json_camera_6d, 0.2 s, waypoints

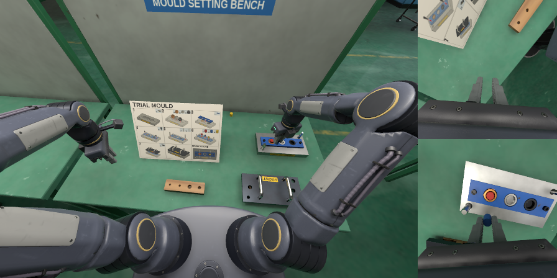R 339 6 756, 0 58 81, 97 -19 14, 17. L -360 69 577, 0 58 81, 38 75 -54, 18. Base. Head 0 54. Camera 731, 0 -58 -81
{"right": {"position": [0.339, 0.006, 0.756], "rotation": [-0.239, -0.789, 0.566, 0.971, -0.192, 0.142], "gripper": 0.017}, "left": {"position": [-0.360, 0.069, 0.577], "rotation": [0.923, -0.312, 0.224, 0.384, 0.751, -0.537], "gripper": 0.018}, "base": [0.000, 0.000, 0.000], "head": [-0.002, 0.950]}

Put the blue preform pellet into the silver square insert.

{"right": {"position": [0.383, -0.008, 0.788], "rotation": [-0.205, -0.799, 0.565, 0.979, -0.165, 0.121], "gripper": 0.000}, "left": {"position": [-0.360, 0.069, 0.576], "rotation": [0.923, -0.312, 0.224, 0.384, 0.750, -0.538], "gripper": 0.018}, "base": [0.000, 0.000, 0.000], "head": [-0.004, 0.947]}
